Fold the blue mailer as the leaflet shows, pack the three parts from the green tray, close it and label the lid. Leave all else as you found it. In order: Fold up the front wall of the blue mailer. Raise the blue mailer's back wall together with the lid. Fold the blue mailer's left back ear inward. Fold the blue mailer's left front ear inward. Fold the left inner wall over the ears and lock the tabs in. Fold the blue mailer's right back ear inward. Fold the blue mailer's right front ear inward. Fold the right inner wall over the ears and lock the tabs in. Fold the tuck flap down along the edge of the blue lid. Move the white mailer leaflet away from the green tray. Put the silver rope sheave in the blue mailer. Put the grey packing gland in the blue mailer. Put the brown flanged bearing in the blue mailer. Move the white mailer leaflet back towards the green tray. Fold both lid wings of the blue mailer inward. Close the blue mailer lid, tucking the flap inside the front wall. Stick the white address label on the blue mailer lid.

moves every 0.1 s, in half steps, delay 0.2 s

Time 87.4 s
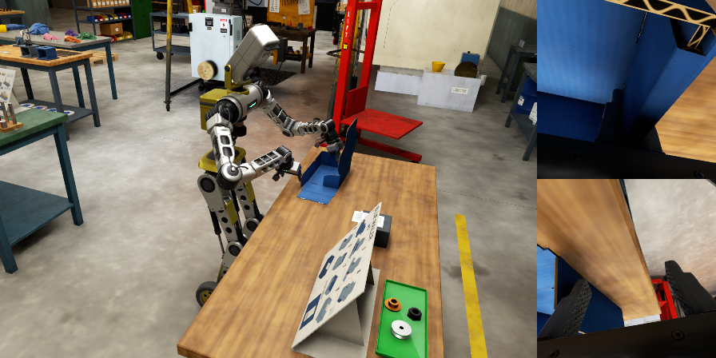C528 R543712660525579556409500542080e476672581 L607715705541590482540500592009e541689767

R544500500500500500496
R542498510
R538498517
R538498523
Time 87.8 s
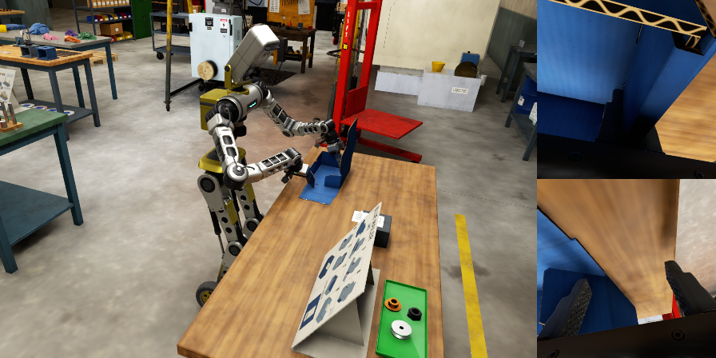C528 R551713658525579556409500541078e481673583 L607715705541590483538500592009e541689767

R534500528500502500480
R527500532500500500500
R523500532501500498475
R518500530
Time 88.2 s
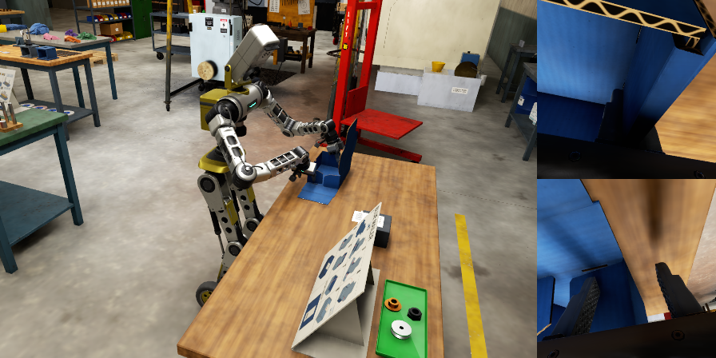C528 R560712663525579556409499542055e489674588 L607715705540590482540500592009e541689767

R512500527500500500500
R509500524
R505502519500500500486
R502502516
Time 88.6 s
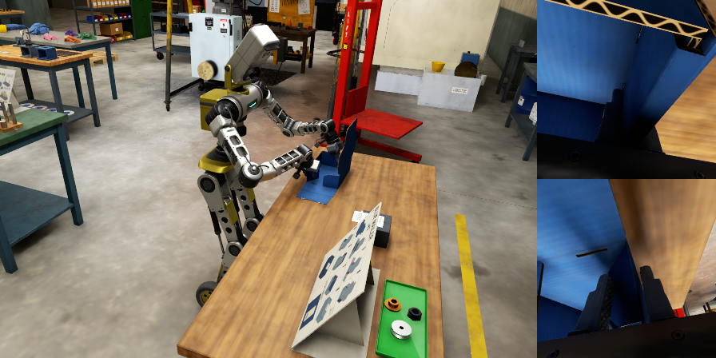C528 R564712670526579556409500542030e495676594 L607715705540590482541500591009e541689767

R501502512
R499502508
hold
R499500502
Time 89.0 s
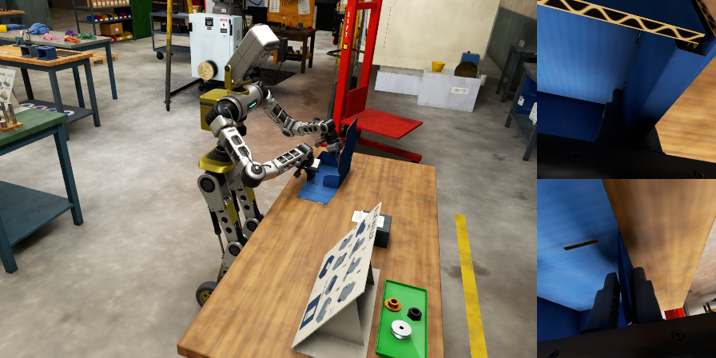C528 R565713673526579556409500542016e496676595 L607715705541590482540500591009e541689767

hold
hold
R500500500500500500534
hold
hold
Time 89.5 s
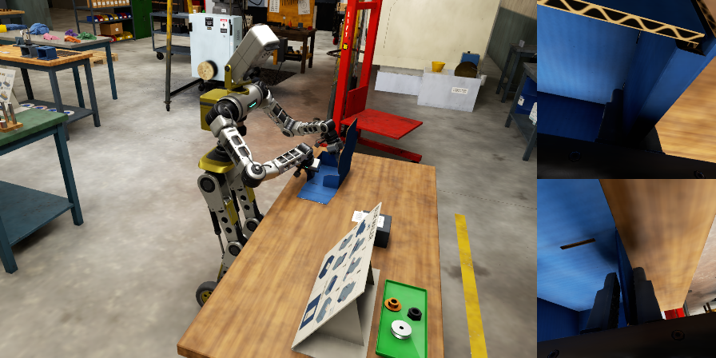C528 R565713674526579556409500542016e497676595 L607715705540590482540500591009e541689767

hold
R500496500
R497476492501502498500
R494450484503506499500
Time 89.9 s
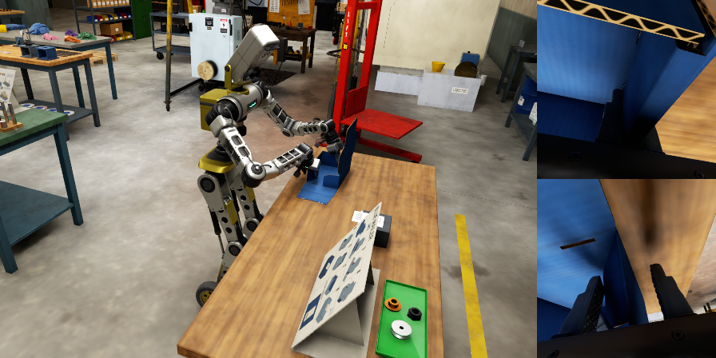C528 R565713674526579556409500542050e497676595 L607715705540590482540500591009e541689767

R492426474504512500500
R492412464507518503460
R490424448516532514460
R490448434527546523460
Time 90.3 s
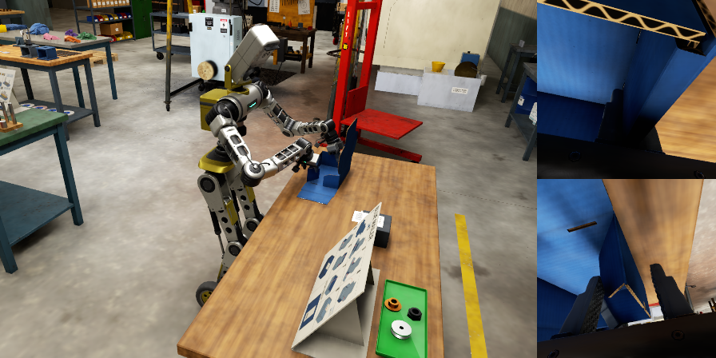C528 R563703670529578556411500547050e495673591 L607715705541590482540500592009e541689767

R488470423536562531489
R488486414543572541500
R488494409546576544500 L500500500498500499500
R488496407545576542500 L500500500496500500500
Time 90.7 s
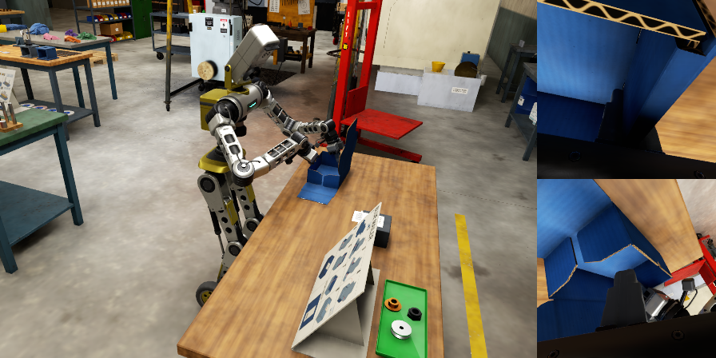C528 R561690654538571559441470575000e480669580 L607715705541590482540500592009e541689767

R490500408543574541500 L501500503490500502500
R491510411542568538500 L501500503489500504500
R495530417533554530500 L501500503489500504500
R498550425522536520500 L502500501489500504500
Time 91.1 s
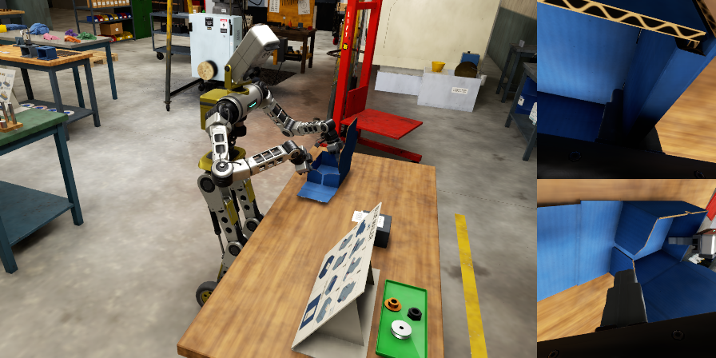C528 R558689636549565558494436577000e466666576 L607714705540589479540504592009e540689768

R500572435513518510500 L502500501490500502500
R503584444508506501500 L502500501493500501500
R503570460
R501548474
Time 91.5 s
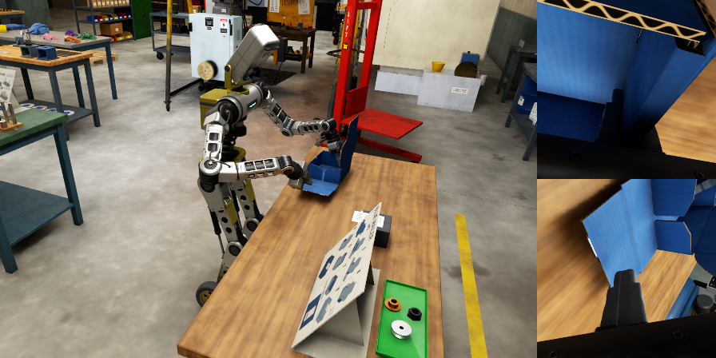C528 R558699619555563555527425560000e457665574 L607714706537589473540512591009e539690769

R501524487500500500500
hold
hold
hold
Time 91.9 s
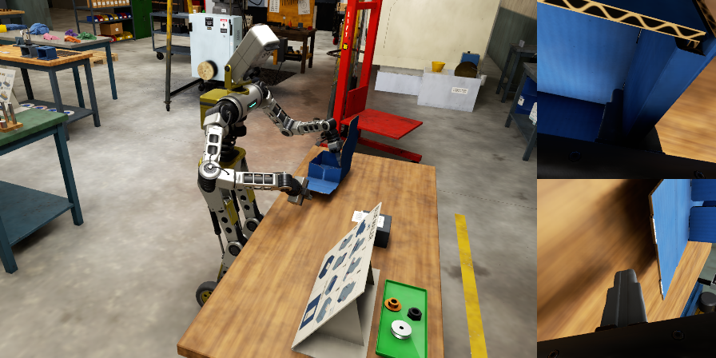C528 R558711612556562556527423558000e456668576 L607714706536589472539513591009e539690770

hold
R506502507
R514506517499502497500
R525514528
R530518537499502497500
